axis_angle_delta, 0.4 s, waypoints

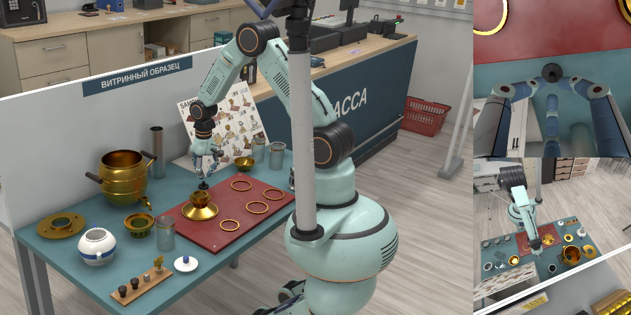R 444 17 43, 0 0 -100, 59 80 0, 21, tips 0 -19 147, 16 9 146, -16 10 146. Base. Camera -616 1153 879, 56 -70 -44, -77 -64 3

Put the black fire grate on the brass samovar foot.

position: 0.0 0.0 -0.9; rotation: -0.43 -0.90 -0.07 0.1; gripper: 2.1; thumb: 0.0 0.0 0.0; index: 0.1 0.0 0.0; middle: 0.1 -0.1 0.1
base: 0.0 0.0 0.0
